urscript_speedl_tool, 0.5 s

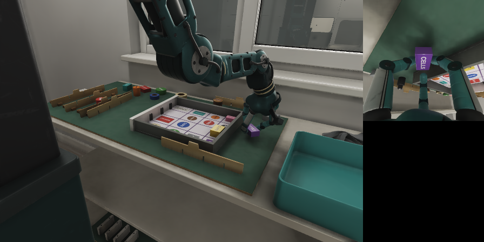R 242 355 704, -10 93 36, -96 -19 22, 39, tips 0 -27 152, 22 13 155, -28 16 152. Base. Camera 407, 0 43 90, 100 -1 0

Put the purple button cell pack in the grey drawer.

speedl(in_tool([0.017, 0.135, -0.081, 0.20, -0.02, 0.53]), a=5)
rq_move(213)
set_thumb([0.000, 0.000, 0.000])
set_index([0.000, 0.000, 0.000])
set_middle([0.000, 0.000, 0.000])
set_base([0.000, 0.000, 0.000])
